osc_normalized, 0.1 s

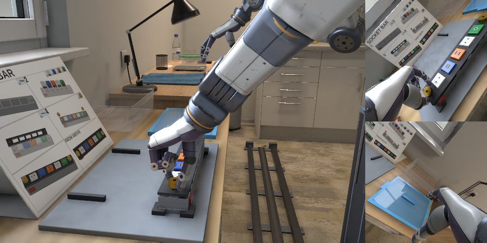R 309 -410 236, 0 0 -100, 100 0 0, 96, tips 15 -12 123, 21 106 124, 4 106 125, -13 107 122, -28 104 102. L 370 234 76, 1 2 -100, -93 36 0, 11, tips 3 -28 124, 27 -64 125, 7 -44 70, -10 -42 62, -22 -41 56. Base. Camera 275 823 368, 13 -95 -28, -99 -14 0

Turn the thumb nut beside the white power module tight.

[0.000, 0.000, 0.000, 0.000, 0.000, 0.000, -1.00, 0.000, 0.000, 0.000, 0.000, 0.000, 0.000, 0.000, 0.000, 0.000, 0.000, 0.000, 0.000, 0.000, 0.000, 0.000, 0.000, 0.000, 0.000, 0.000, 0.000, 0.000, 0.64, 0.018, -0.006, -0.001, -0.012, 0.007, -0.001, 0.000, 0.000, 0.000, 0.000, 0.000, 0.000, 0.000, 0.000, 0.000, 0.000, 0.000, 0.000]
